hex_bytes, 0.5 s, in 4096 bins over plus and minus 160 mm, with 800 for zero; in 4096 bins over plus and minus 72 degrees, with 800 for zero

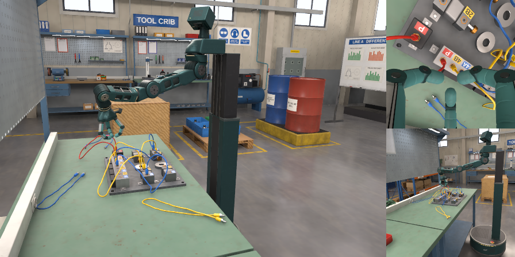R -391 409 1418, 24 97 -3, 42 -14 -90, 24, tips 0 -20 136, 17 10 136, -17 10 136. Base. Camera 1414, 1 24 97, 100 -2 0

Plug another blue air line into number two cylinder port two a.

8A07764E945A8F177ED6E800800800800800800800800800800800800
